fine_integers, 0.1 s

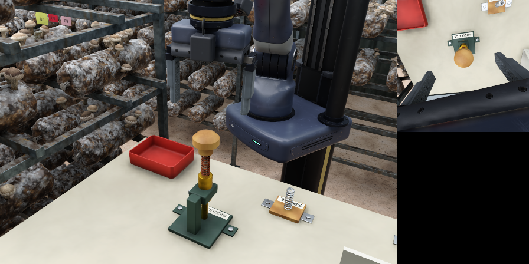R 493 312 254, 0 0 -100, -61 80 0, 110. Camera 790 758 492, -46 -74 -49, -85 52 1
49291,31180,25379,-10035,29757,-71,11000

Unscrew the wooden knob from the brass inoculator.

49314,31221,25193,-10035,29762,-72,7000
